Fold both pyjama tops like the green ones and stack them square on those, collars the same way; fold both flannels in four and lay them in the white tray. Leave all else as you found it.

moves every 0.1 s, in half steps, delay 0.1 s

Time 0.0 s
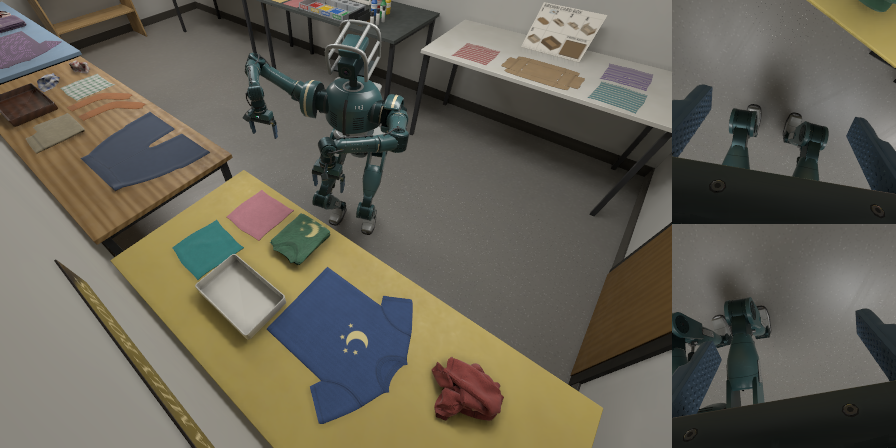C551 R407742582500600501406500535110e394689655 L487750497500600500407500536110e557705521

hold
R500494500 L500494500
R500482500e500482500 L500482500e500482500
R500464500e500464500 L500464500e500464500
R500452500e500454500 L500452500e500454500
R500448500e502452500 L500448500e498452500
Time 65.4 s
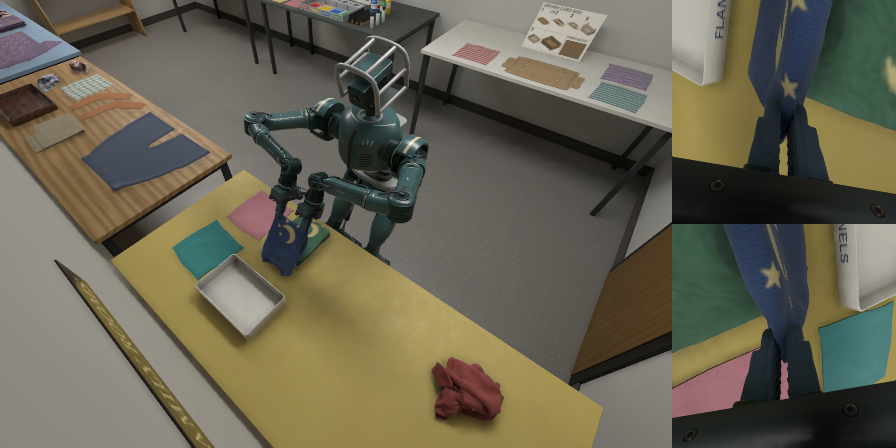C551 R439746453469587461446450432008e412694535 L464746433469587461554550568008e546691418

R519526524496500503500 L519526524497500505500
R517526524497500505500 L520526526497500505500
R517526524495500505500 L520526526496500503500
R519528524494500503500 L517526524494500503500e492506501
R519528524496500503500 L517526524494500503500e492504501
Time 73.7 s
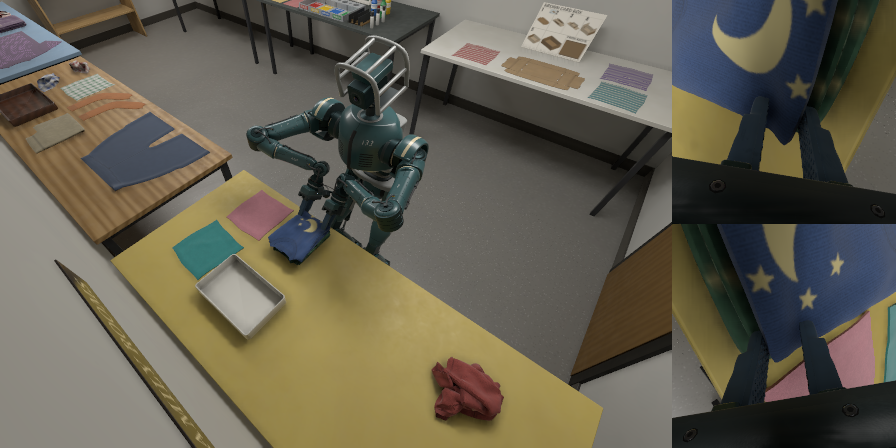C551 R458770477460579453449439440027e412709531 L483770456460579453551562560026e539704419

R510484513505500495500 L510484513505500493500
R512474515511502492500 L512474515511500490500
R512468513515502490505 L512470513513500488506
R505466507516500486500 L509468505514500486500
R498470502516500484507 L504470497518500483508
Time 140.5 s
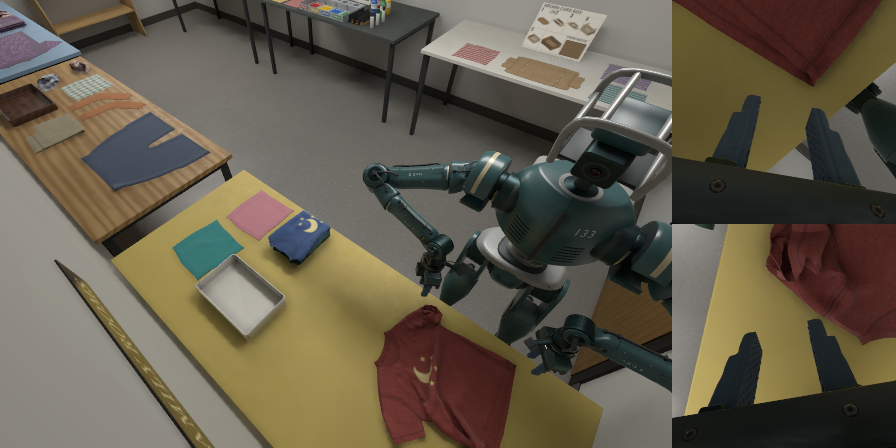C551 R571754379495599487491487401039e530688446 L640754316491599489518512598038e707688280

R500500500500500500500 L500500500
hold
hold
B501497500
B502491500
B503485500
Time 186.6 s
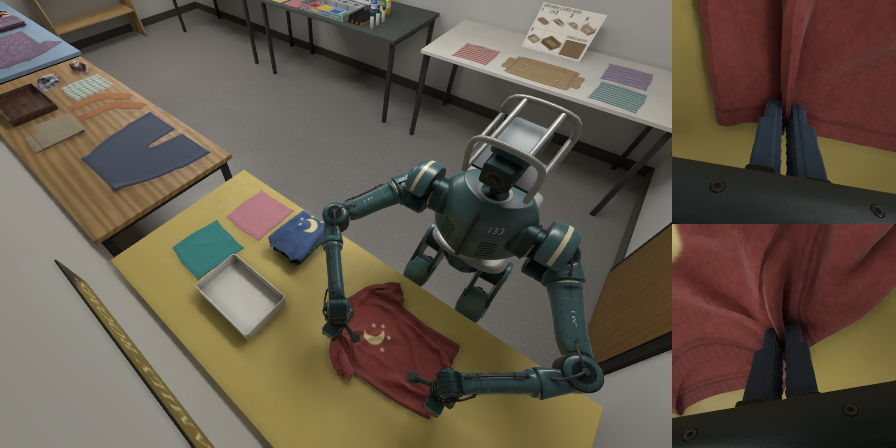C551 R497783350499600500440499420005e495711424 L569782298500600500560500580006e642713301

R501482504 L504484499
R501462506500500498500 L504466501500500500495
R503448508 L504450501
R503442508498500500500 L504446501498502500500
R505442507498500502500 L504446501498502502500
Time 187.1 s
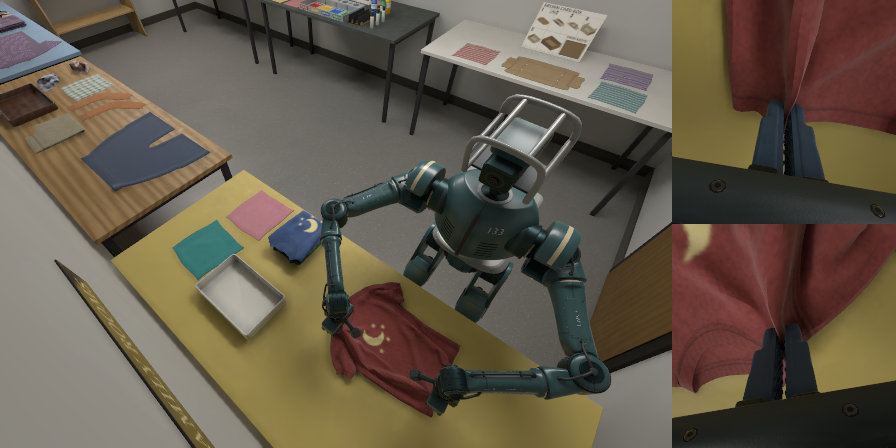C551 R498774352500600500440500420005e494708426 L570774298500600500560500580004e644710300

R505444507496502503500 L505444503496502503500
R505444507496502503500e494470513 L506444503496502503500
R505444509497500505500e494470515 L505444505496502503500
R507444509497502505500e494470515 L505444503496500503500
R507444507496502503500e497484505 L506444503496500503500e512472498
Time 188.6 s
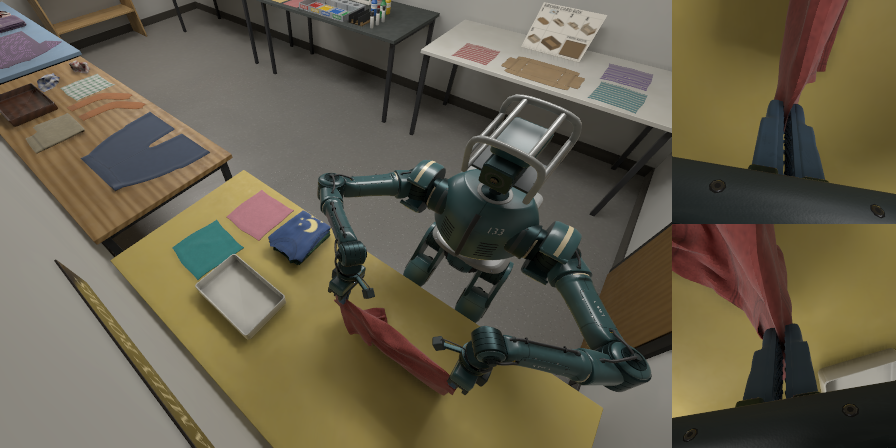C551 R501727357489599487437483424005e492688436 L571727299490599487563516576004e650689299

R502444502494500503500 L500442498495502505500
R500442502497502505500 L498442498495502505500
R500442500497502505500 L497444496495500505500
R500442498495500505500 L497444496495500505500
R497444496495500505500 L495444497495500505500e495470507
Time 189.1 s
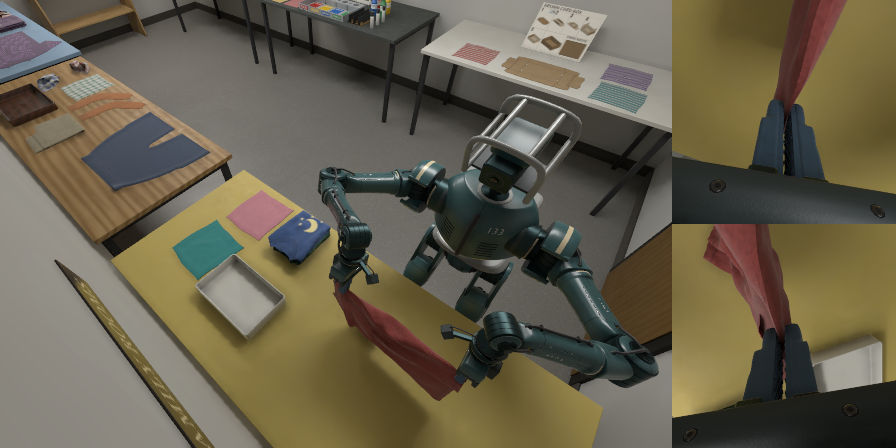C551 R502712357485597483437477426005e493682436 L571712298485597483563523574004e650683300

R495444497495500505500 L495442495494500503500e495466509
R497446496495500505500 L495444495494500503500
R498456498e508474499 L495456497495500505500
R498468498496500503500 L497470496
R500484498 L500484498
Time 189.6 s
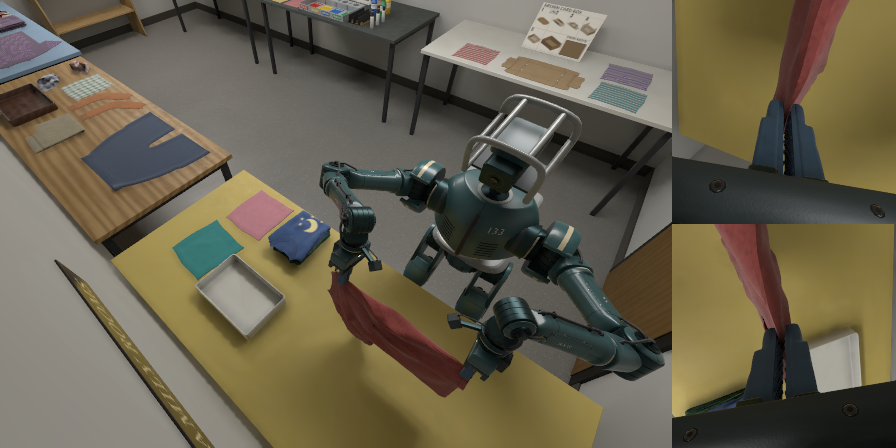C551 R501698356482596479438472427005e495675435 L570698297482596478562528573004e648676302

R500494498 L500494500
hold
hold
hold
hold
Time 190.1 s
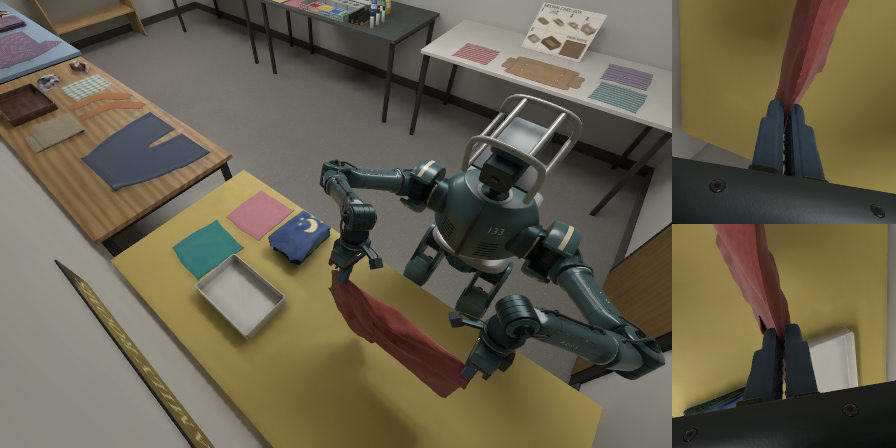C551 R501697356481596478438471427005e495674435 L570697297482596478562529573004e648675303

hold
hold
hold
hold
hold
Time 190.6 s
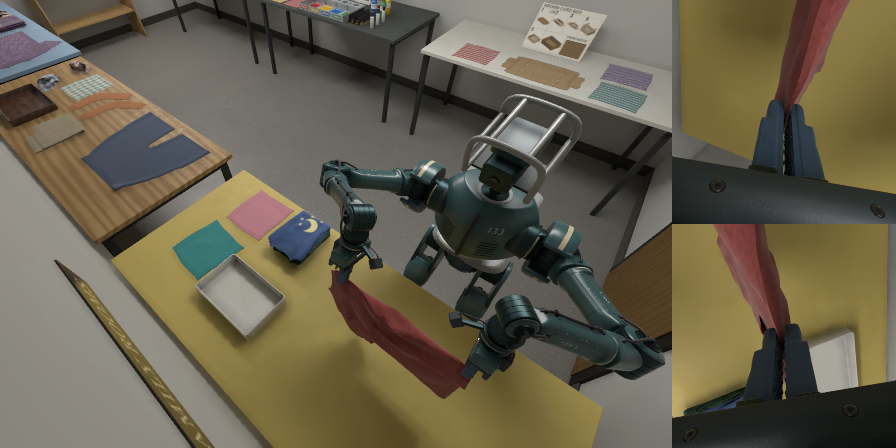C551 R501697356481596478438471427005e495674435 L570697297482596478562529573004e648675303

R498502502 L500502498
R496510503504500497500 L501510496502500498500
R495518505505500495500 L503520495503500495500
R501530510507500495500 L508530503505500495500
R511536519507500495500 L516536514507500495500
R519538524507500495500 L521538523507500495500
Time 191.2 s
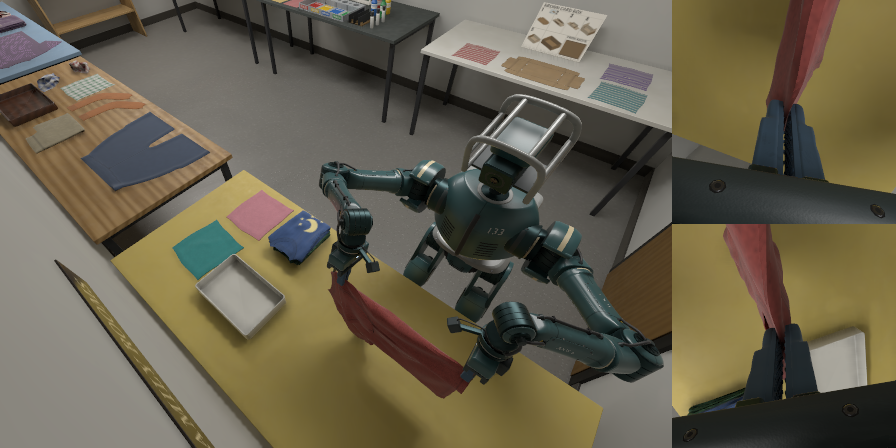C551 R501702358484597482437476426005e494676435 L571702297484597481563524574004e648677302

R522536525505500495500 L522536527505500495500
R522536527505500495500 L522534527505502495500
R522534527505500495500 L522534527505502495500
R522532527505500495500 L522534527505500495500
R524532527503500495500 L524534527
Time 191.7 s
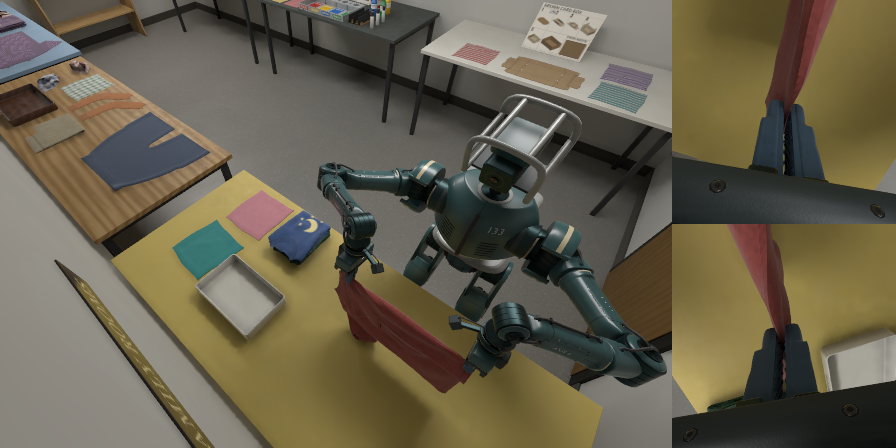C551 R507712365489598487436483425005e492680440 L577711304489598487564518575004e653682301

R524534527503500495500 L524532527504500497500
R524532527506500497500 L524532529505500495500
R524532529506500497500e496508519 L524532529505500495500
R524532529505500495500e497506521 L524532529505500495500
R524532529505500495500 L524532529505500495500
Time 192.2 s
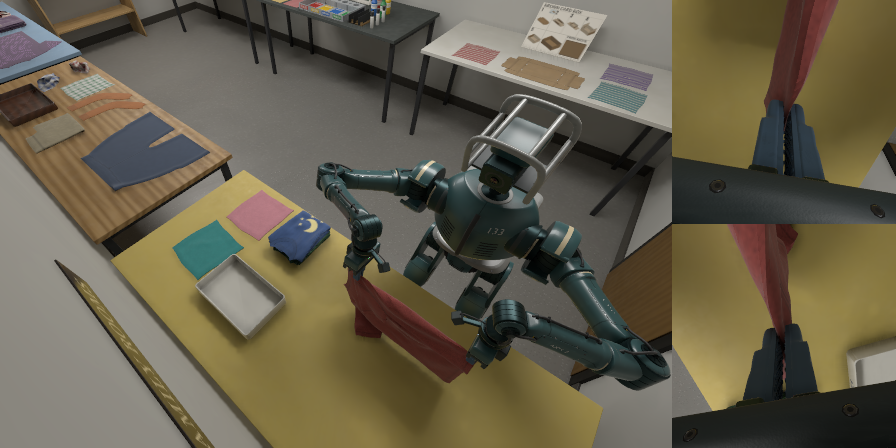C551 R513721372492599491436488424005e491684445 L584721312492599490564513575004e658686300

R522532527505500495500 L524532529506500497500
R522532527 L524534527504500497500
R524534527504500497500 L524534527504500497500e520506501
R524534527504500497500 L524532527503500495500
R522534527504500497500 L524532527503500495500
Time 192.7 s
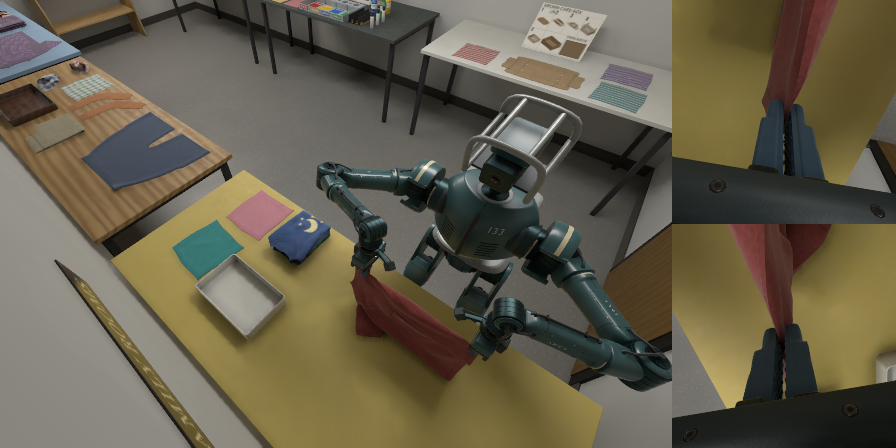C551 R520730380495600495436493424005e490688449 L590730320495600494565508576004e662689300

R522532527504500497500 L524534529504500497500
R522532527504500497500 L524532527504500497500
R524534529503500495500 L524532527504500497500
R524534527503500495500 L522532529504500497500
R522532527504500497500 L524532529504500497500
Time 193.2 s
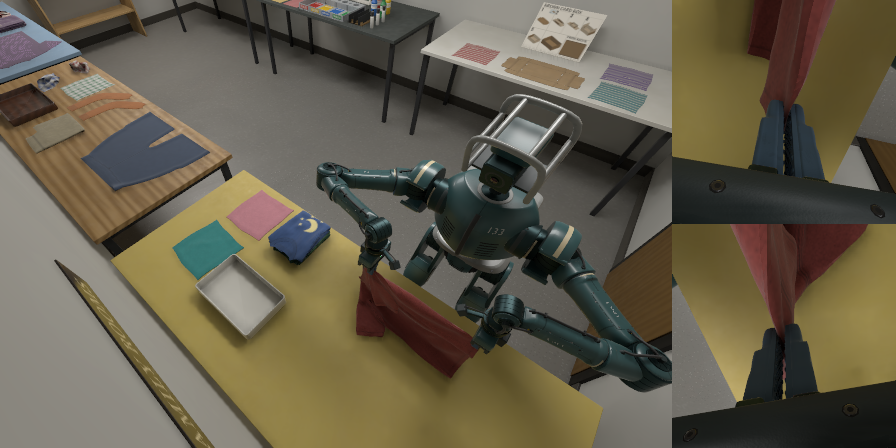C551 R526739388498600497435497424005e490692453 L597739327498600497565504576004e666693300

R522530527504500497500 L524532525504500497500
R519526522 L519526522504500497500
R512520516 L512518516
R507510507502500500500 L507510509
R502502502
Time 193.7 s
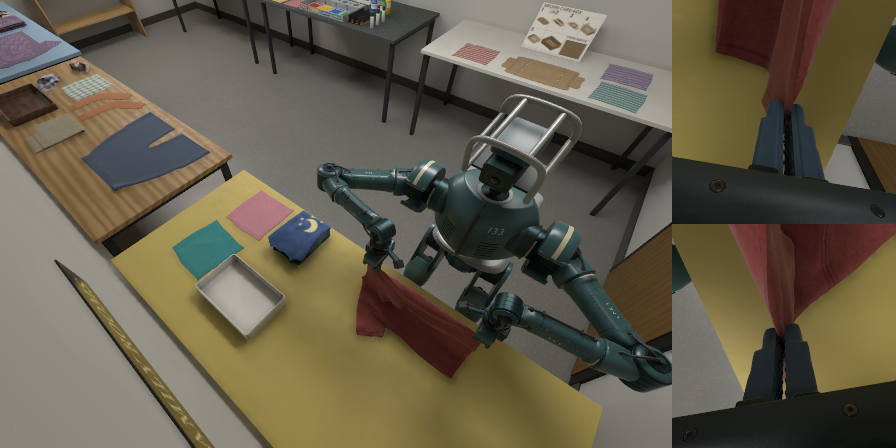C551 R531745394500600499435500424005e490695456 L602745333499600500565501576004e669696300

R500500500
hold
hold
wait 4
R493500493502500498500 L495500493502502498500
R486500486 L488500484503502495500
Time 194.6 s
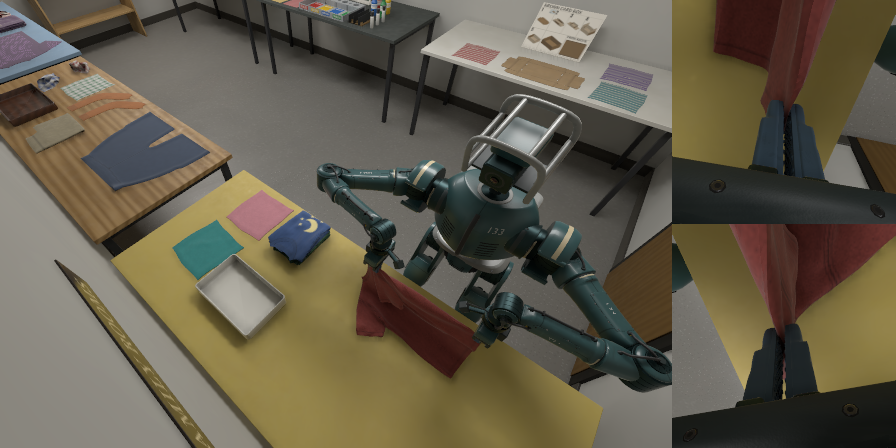C551 R531746393500600500435500424005e490695456 L602745333499600500565501576004e669696300

R479504479504500497500 L483504476505500495500
R474506475503500495500e502496484 L480506470505500495500
R474506473505500495500 L478508469505500495500
R474508473505500495500 L478508471505500495500
R477514477507502495500 L480512474507500493500
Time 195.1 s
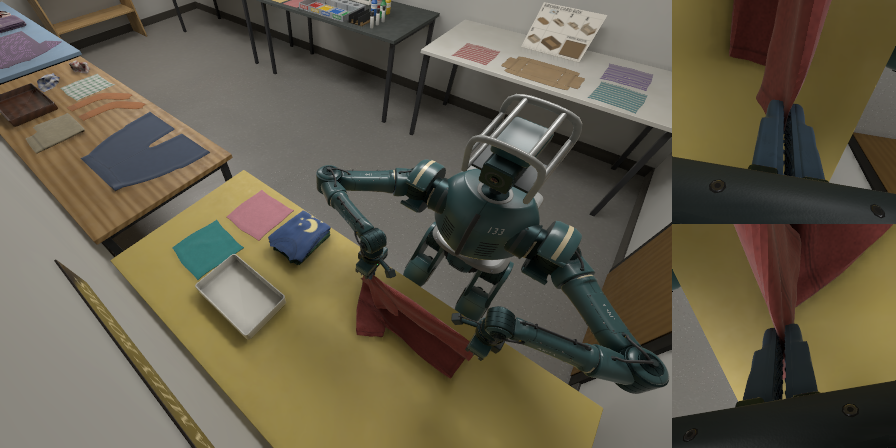C551 R525747387504600504436506424005e489695453 L597747326504600505565494576004e666697300

R479518477507502493500 L481518476507500493500
R481522476507500493500 L481522476507500493500
R481526478507498495500 L483524476507500495500
R481528480507500495500 L483528476507500495500
R481530478507500493500 L483532478507500493500
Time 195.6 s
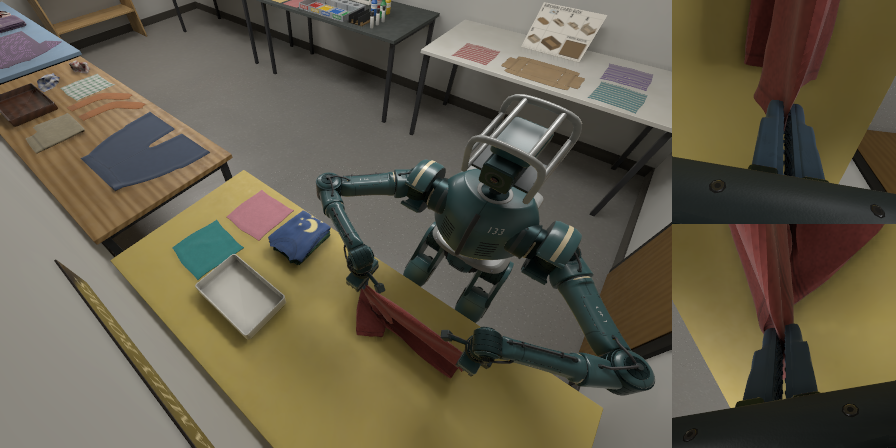C551 R519753381510599511436515425005e489698446 L591752319510599512564484575004e660700299

R481532478507500493500 L483534480507500493500
R481534480507500495500 L483534480507500493500e474508500
R483534480507500495500 L483532478507500493500
R483534478507500493500 L481532478507500495500
R481534478507500493500 L483534478509500495500
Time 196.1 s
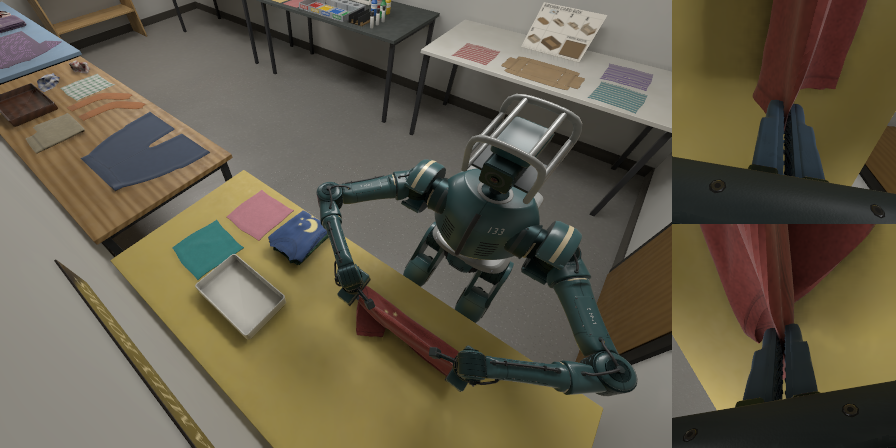C551 R514762375516597519437525426005e490702439 L586761314517597519563475574004e653703299

R481530480507500495500 L483532478509500493500
R483528480509500493500 L481528478507500493500
R481528478509500493500 L481528478507500493500
R481528476509500493500 L481526476509500493500
R481526476509500493500 L481526476509500491500
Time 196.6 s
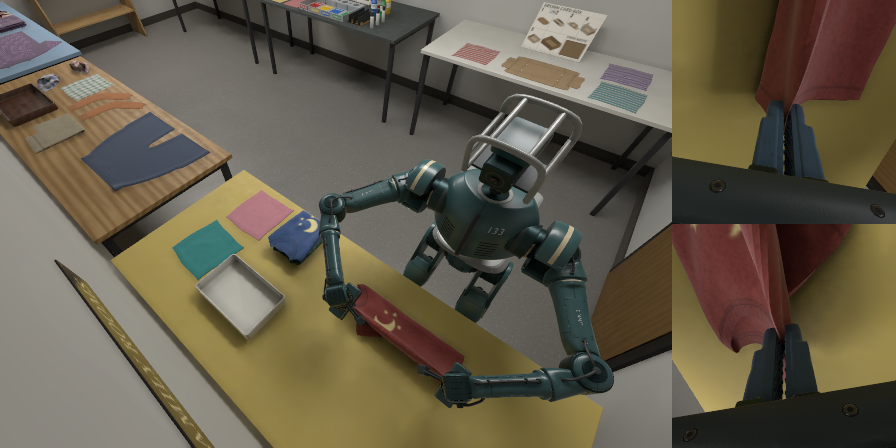C551 R509770369523594526439535429005e493707430 L581770308523594527561465571004e644708300

R481526476509500493500 L481526476509500491500
R481526476509500493500 L481526478509500493500
R481526476509500493500 L481528476509500493500
R481526476509500493500 L481526476509500491500
R485522482507500493500 L483520480507500493500
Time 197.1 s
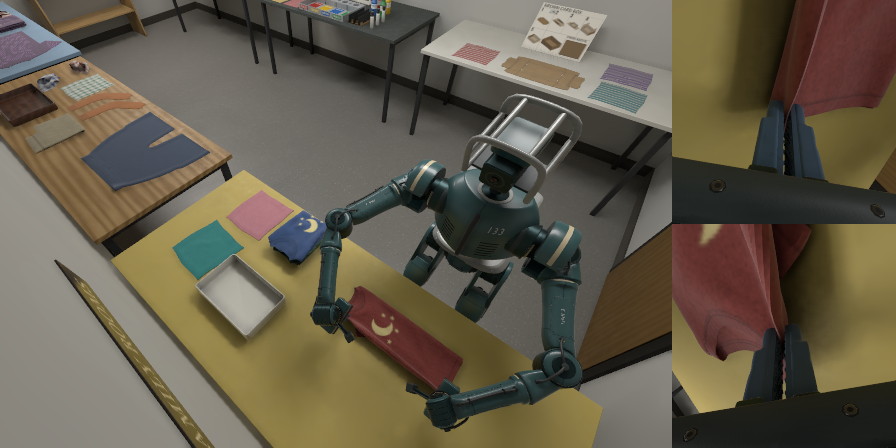C551 R503777363530589535442546432005e498711418 L576777301530589535558454567004e631713304

R490514487505500495500 L490514487505500495500
R495506495 L495508495
R498502498
hold
hold
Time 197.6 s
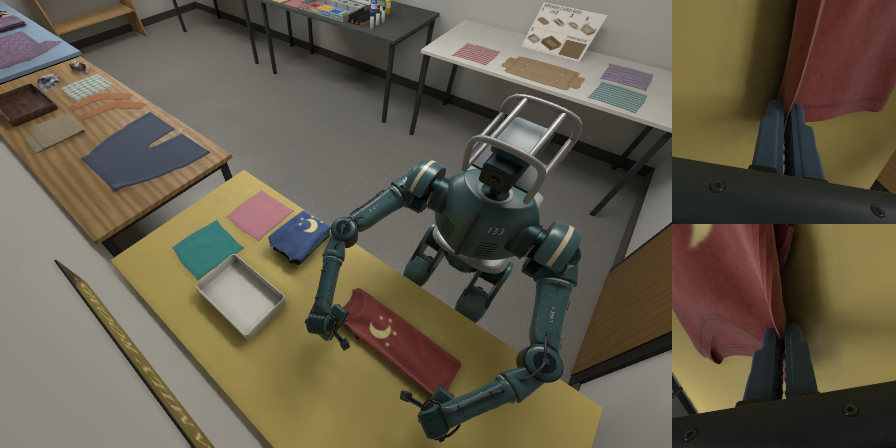C551 R502779361533587538444550434005e503714410 L574779299533586538556450566004e623715307

hold
hold
R500500500500500500517 L500500500500500500518
hold
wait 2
L500500500
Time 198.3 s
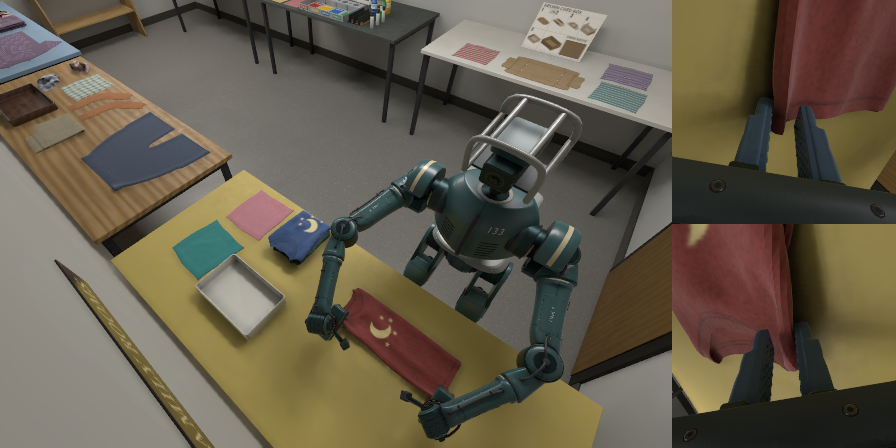C551 R501779361533587538444550434022e503714410 L574779299532587538556450566022e623715307

hold
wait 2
R495492495 L497492494
R491482491 L492482489
R488472487 L490472485
R490466485500500500503 L488468487500502500503
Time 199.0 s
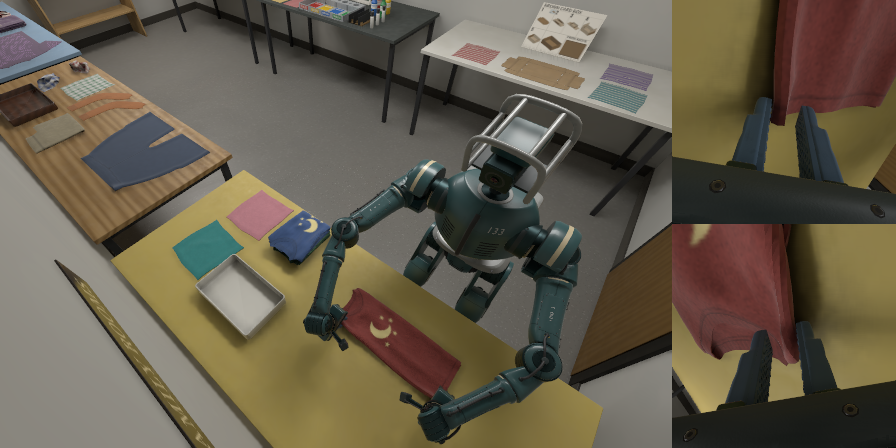C551 R500777359533587538444550434022e503713409 L573777297532586538556450566022e622714308

R494466489497504505500e494474501 L489468491497506505500
R497472496495508511505 L492470497493508509504
R502474502494512513500 L494472503492510513500
R508476499492512515500 L493476505492512515503e532476484
R510478501490512515500 L495480507492512515500
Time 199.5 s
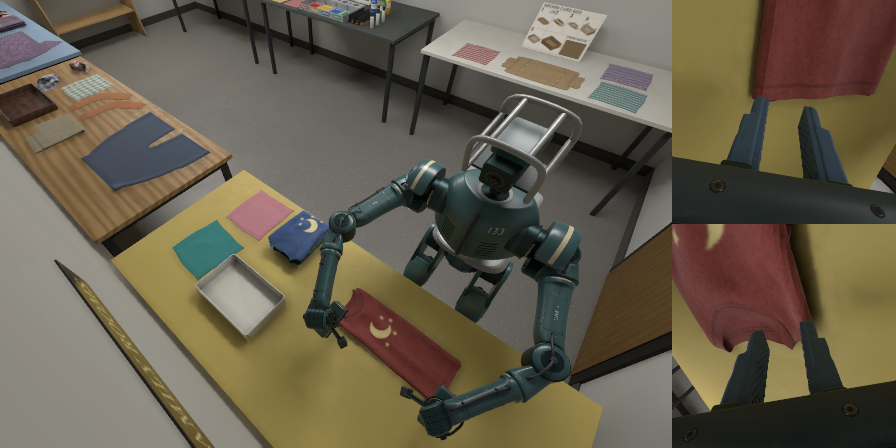C551 R500769358528590532436543436027e501707411 L570769296528590532564457564029e623709306

R512480502492512513503 L497480508492512515500
R512486502493512511500 L497486510491510511500
R512492500495508509500 L497492508495508509500
R506496501497504505500 L499496504499504504500
hold
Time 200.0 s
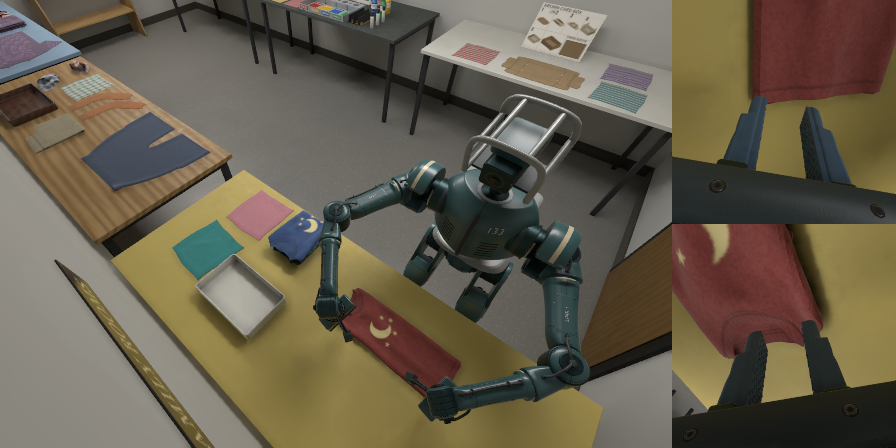C551 R503765358520595524426531440030e496704419 L570765298521595524574469560029e630706303

hold
hold
R510500503500506502500 L497500505499506504503
R521500509499514506505 L491500509499514506505
R534500516495522511500 L486500514497522508500
R543500516494530513505 L478502519495528511503
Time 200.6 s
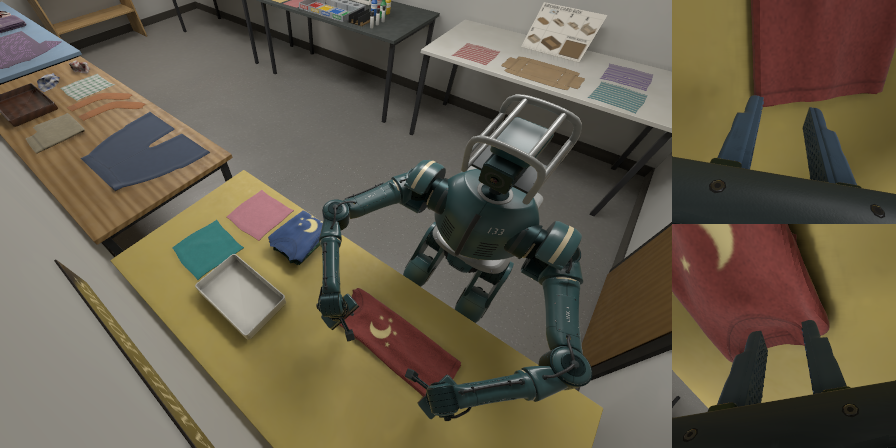C551 R505765359519596522422529444033e495704421 L569765299519596522577471556034e631705303

R549502516493532511500e488490532 L477502521496532513500
R549502516493532511500 L479502521498532512503
R546502514496532513500 L477502521498532512500
R546504510496532513506 L475504522496532513504
R545504506494532513500 L475504524496532513500
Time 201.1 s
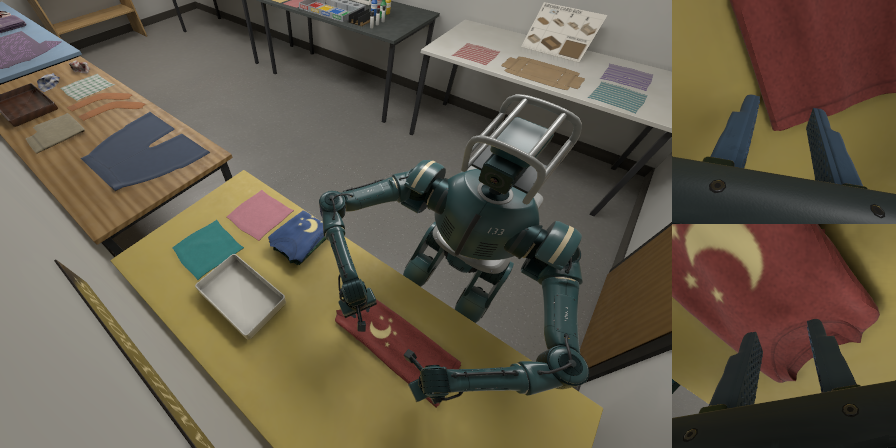C551 R518765363512599511407515467038e493702429 L563765305514598514593482532040e630706303

R545504504494532513500 L475504524496530513500
R544502500495532511500 L473504526497532510500
R544504496495534507505 L471504526497532508505e483496506
R542504494497534505500 L471504526497532506500e479492507
R542504494497534505500 L471502526497534506500
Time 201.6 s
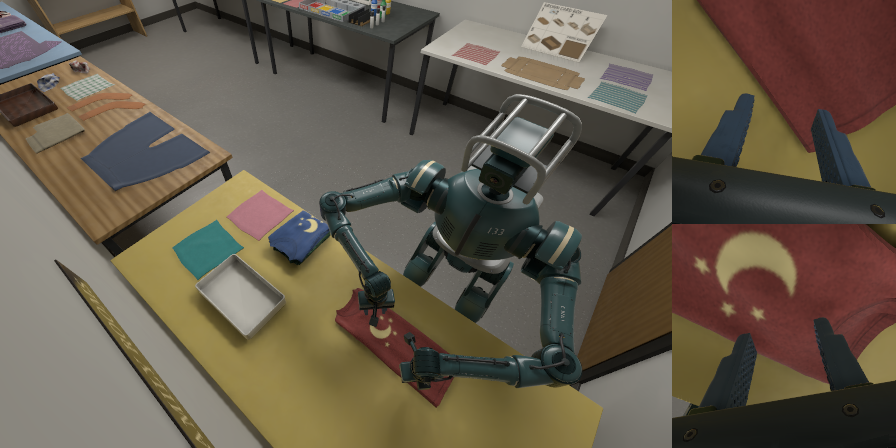C551 R530766364504600504400504497049e493702427 L556766311507599508600493503049e627706304

R543504492496534503500 L470504528497534506500
R543504490496534503505 L468504531497534505505
R543506490498534502500e512498470 L470506532497534505500
R543508490498534502503 L468508531497534505503
R543510488496536503500 L466510531497534505500
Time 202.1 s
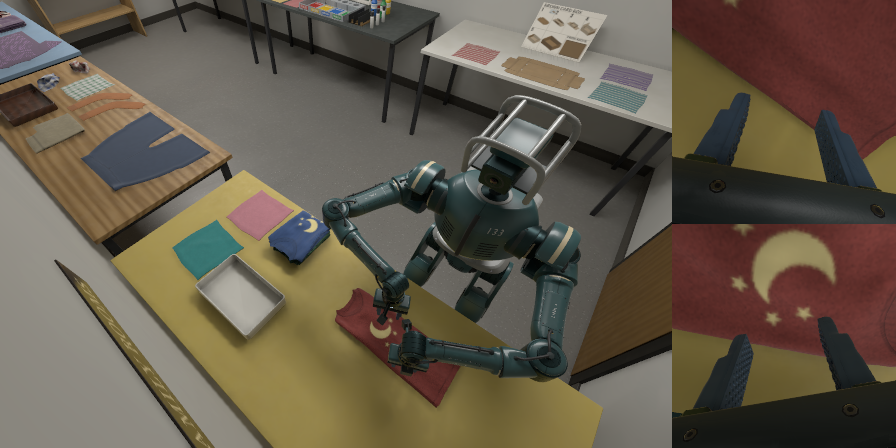C551 R541768361501600500404501528054e496703420 L547768319504600503596497472054e619706307

R543514488496536503500 L464512533499534504500
R540520484496534503500 L464520533499534504500
R540528482496532503503 L466530533499534504503
R532536482496528501500 L470536528500528502500
R520536485498520500500 L477534521500518502500
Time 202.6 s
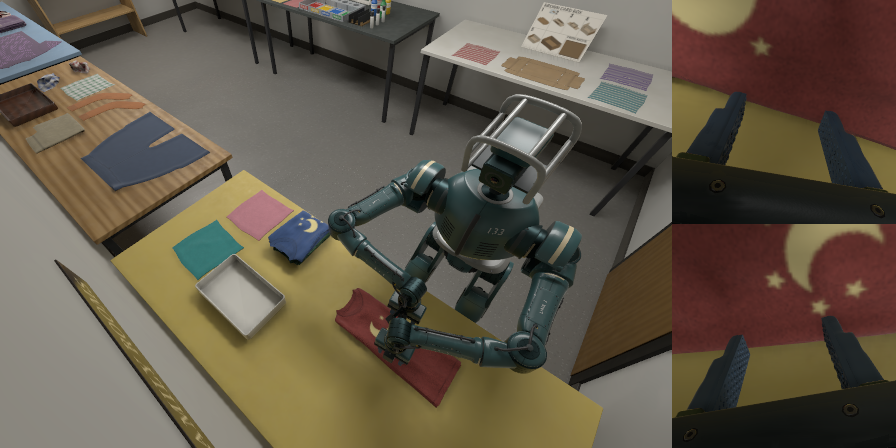C551 R553772357498600497418500557060e501706411 L538773328500600500582500442060e611709313

R511522490498510500500 L487522512500510502500
L497508505500504500500
R500500500
hold
hold
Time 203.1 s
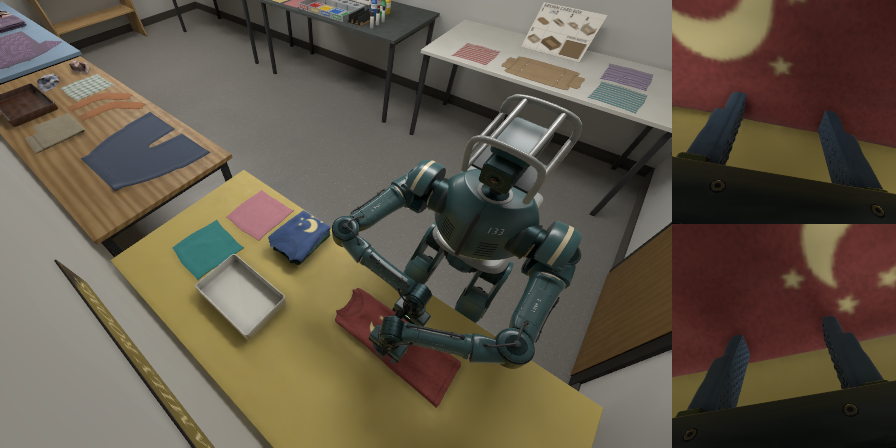C551 R556777355497600496424501565060e503710408 L535777331500600500576500435060e607711316

hold
L502500498
hold
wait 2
R500508500 L500506500
R502516502 L500514500
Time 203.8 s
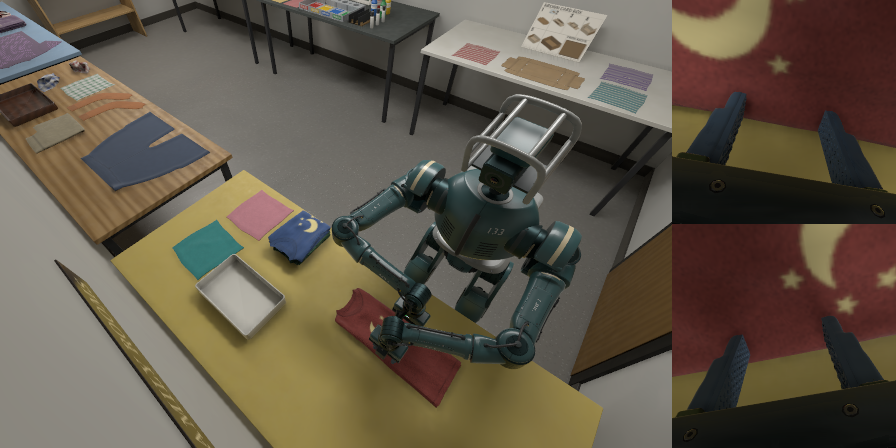C551 R556777355497600496424501565060e503710408 L535777331500600500576500435060e608711316

R503518504 L498518500
R502516502 L498516500
R500512500 L500510500
R500504500 L500504500
hold
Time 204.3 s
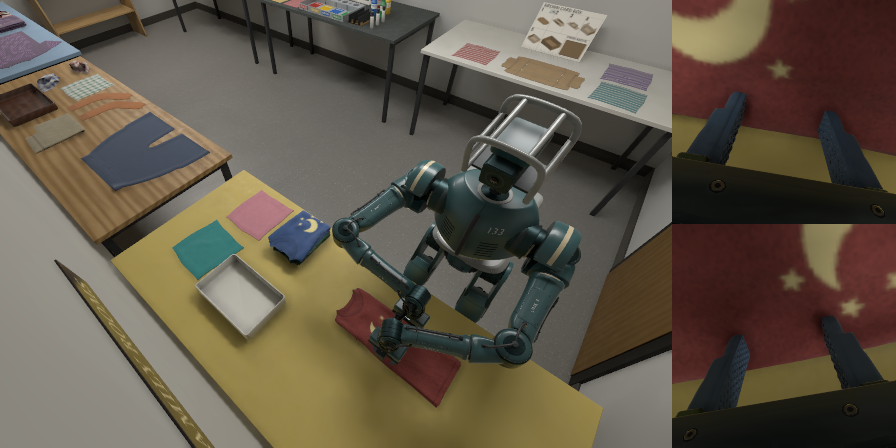C551 R556781356497600496424501565060e503712408 L535781331500600500576500435060e607713316

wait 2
R500502500 L500502500
R500504500 L500504500
R500506500 L500506500
R500508500500500500494 L500508500500500500494
R500508500
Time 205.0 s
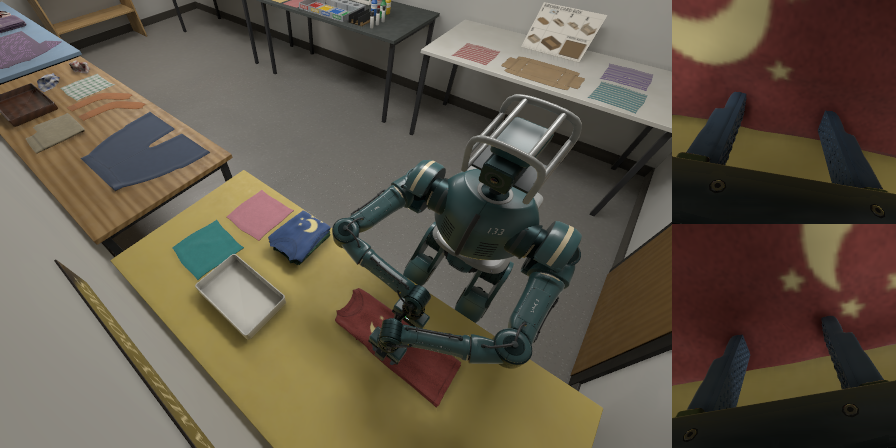C551 R556782356497600496424501565060e504713408 L535782331500600500576500435060e607714316

R500508500 L500506500
hold
R500506500500500500495 L502506500500500500495
hold
R498506500500500500494 L502508498500500500495
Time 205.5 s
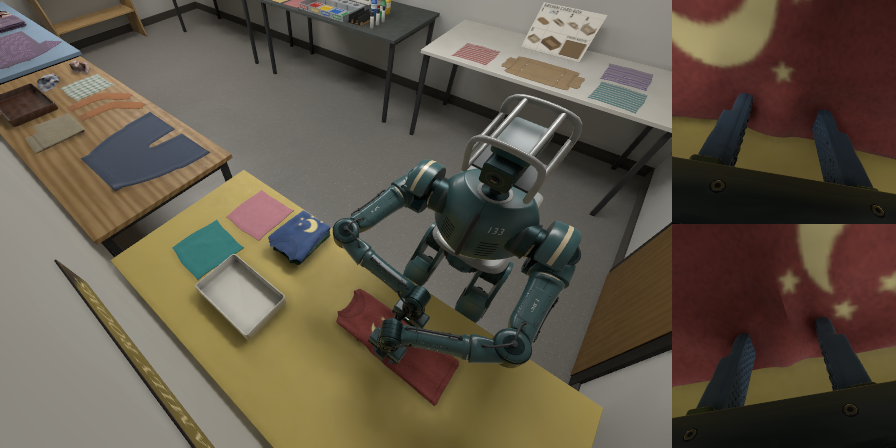C551 R556782356497600496424501564050e504713408 L535782331499600500576501435050e607714316

hold
R498508500500500500495 L500506500500500498494
hold
R500506500500502500495 L502506500500500500495
hold
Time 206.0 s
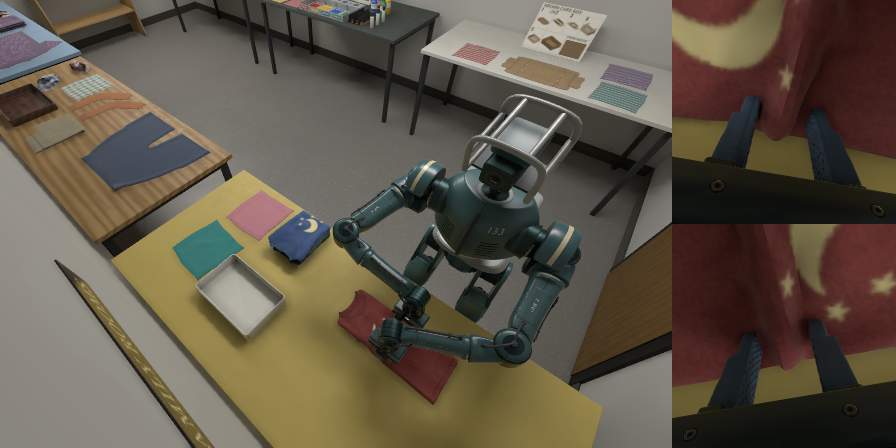C551 R556782356497600496423500564040e504713408 L535782331500600500576500435039e607714317

R500506500502500500494 L502508498500500498494
hold
R498506500500500500494 L500506500500500500495
hold
R500508500500500500495 L502508498500500500494
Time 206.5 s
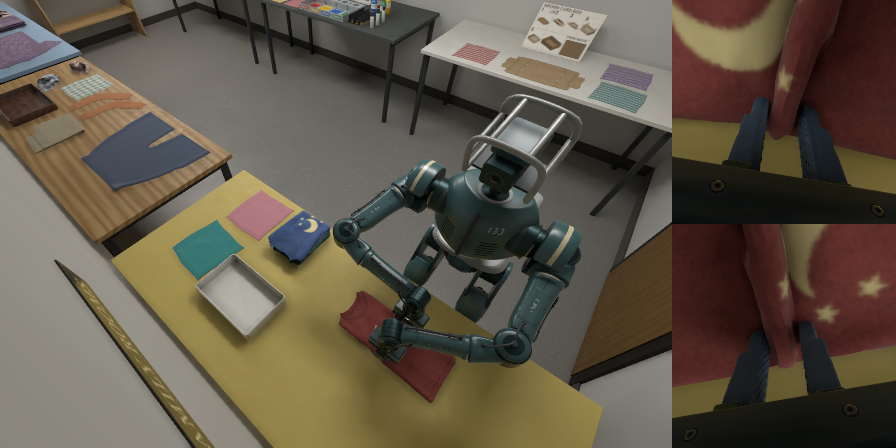C551 R556782356497600496424500565024e504713408 L535782331499600500576500435024e607714316

hold
R498506500500500500494 L502506500500500498495
hold
R498506500500500500493 L500508500500498498493
R500508500500500500493 L500508500502498500493
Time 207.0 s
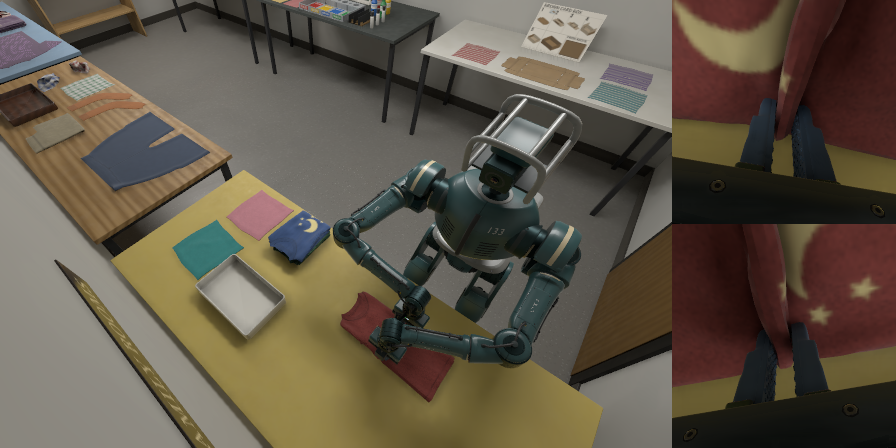C551 R556782356497600496424500565014e504713408 L535782331500600500576500435015e607714316

L502506500502500500500
R498506502
L502508498
hold
hold
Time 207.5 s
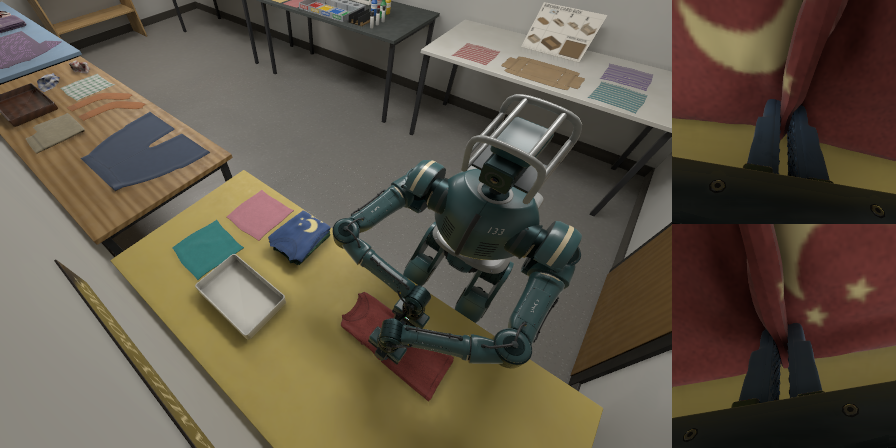C551 R556782356497600495424500565009e504713408 L535782331499600501576501435008e607714316

hold
R500508500
hold
hold
hold
R500506502
hold
hold
hold
hold
R498508500 L502506500
hold
L502508498
R500506500
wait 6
R498508502
hold
hold
R500506500
hold
hold
R498508500
hold
hold
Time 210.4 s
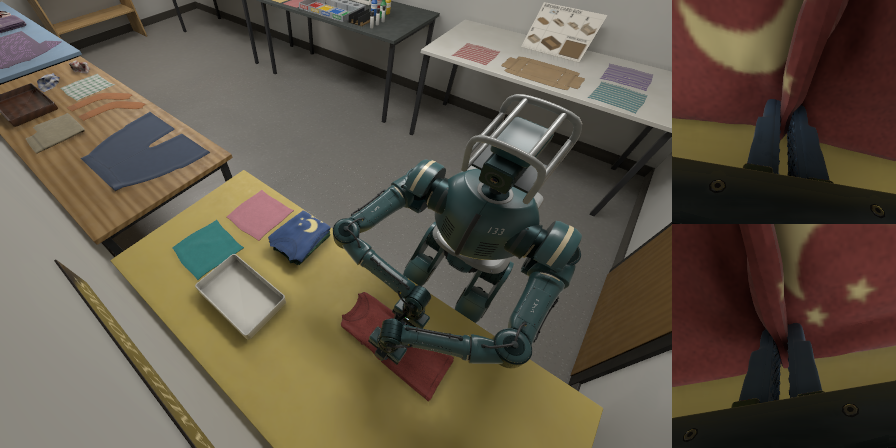C551 R556782356497600496424500565009e504713408 L535782331499600501576501435008e607714316

hold
R500506502
hold
hold
R498508500
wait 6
R498506500
hold
hold
hold
R500508502
hold
hold
hold
hold
R498494502504500497500 L502494498
R500478502505500495500 L502480498498500498500
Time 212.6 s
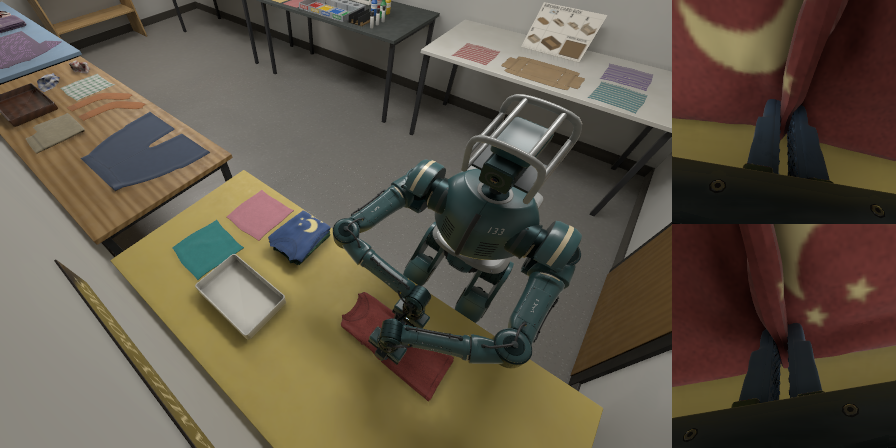C551 R556782356497600496424500565009e504713408 L535782331499600501576501435008e607714316

R500458500505500495500 L500460498
R500444500505498495500 L500444498
R500438500 L500438498500498498500
R500438502502498498500 L500438498
R500438502502498500500 L500440500500498500500
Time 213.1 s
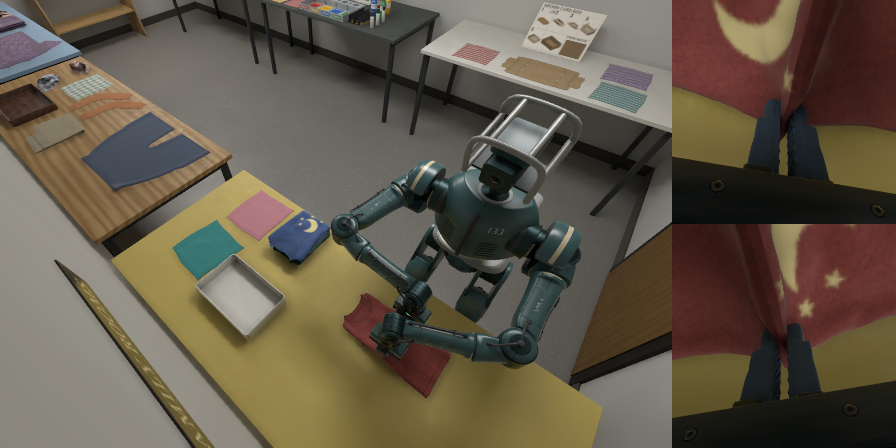C551 R556769356500600500423500564008e503708408 L535769331501600500577499436008e608709315

R498438500502498500500e498462498 L500440498500496500500
R498438500500496500500 L502438498
R498438500500496500500 L502438498500496500500
R496438501502492500500 L501440496500492500500e501464496
R496438499502486502500 L501438494500486500500
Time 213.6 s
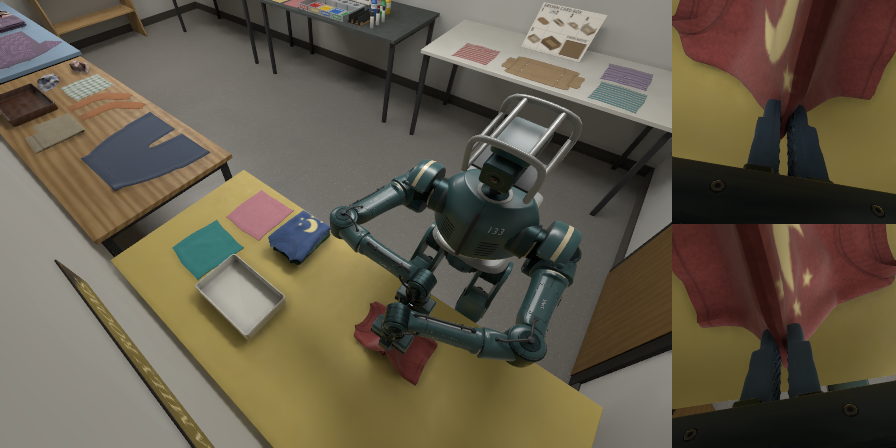C551 R555752356501600500421500562008e502699409 L535752330500600500579500438008e608701314

R490438501500480502500 L507436491500480502500
R486436502500474502500 L511436488502476502500
R484436502503474504500 L514438484502474502500
R482442502503474504500 L514442484500472502500
R482450500503472504500 L512450484501472504500
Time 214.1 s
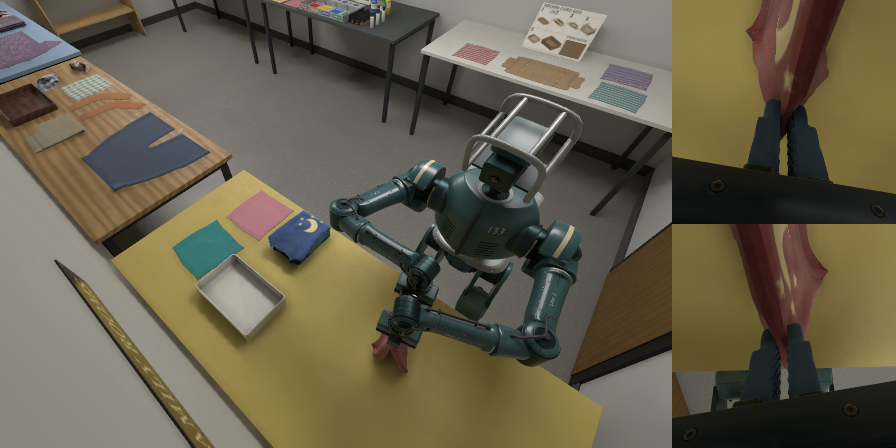C551 R552735356498600502410498544008e502690409 L537735327499600501590502456008e610692312

R480458499501472504500e501464510 L508460483503472504500
R479466495501472506500e503454510 L506466481503474506500e516478496
R477468491501474506500e507462505 L505468479501474506500
R474472487503474506500e504480501 L505470479501472506500
R472476484501472506500e506476501 L505476479501472506500
